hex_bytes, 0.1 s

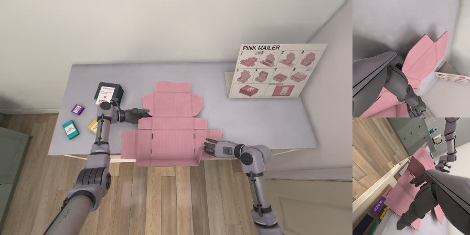R 211 789 133, -2 92 38, -100 0 -6, 96, tips 15 -12 123, 26 105 125, 5 106 126, -16 106 122, -39 101 104. L -130 742 318, 98 -20 -1, -19 -93 -32, 96, tips 15 12 123, 26 -103 125, 5 -106 126, -16 -106 122, -40 -102 103. Base. Camera 1604, 0 93 36, 100 0 0

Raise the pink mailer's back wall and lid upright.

72F8A681B809895810000800800800800800800800800800800800800800800800800800800800800800000800800800800800800800800800800800800800800800800800800
